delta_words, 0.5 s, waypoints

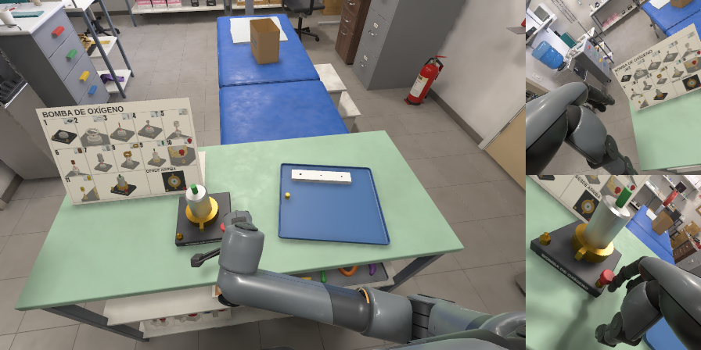R -71 616 288, 0 100 1, -17 -1 99, 35, tips 17 10 123, 26 79 125, 6 44 75, -13 40 67. L -460 223 171, 0 100 -1, 43 -1 -90, 96, tips 17 13 122, 29 -106 123, 6 -107 125, -18 -107 121. Base. Head -8 50. Camera 679, 0 77 64, 100 0 0

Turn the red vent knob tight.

R left 23 down 1 near 4 ccw 1 open 2t500500500i501504500m500500499r500500500 L left 2 down 1 tipaway 0 B500500501 E500500
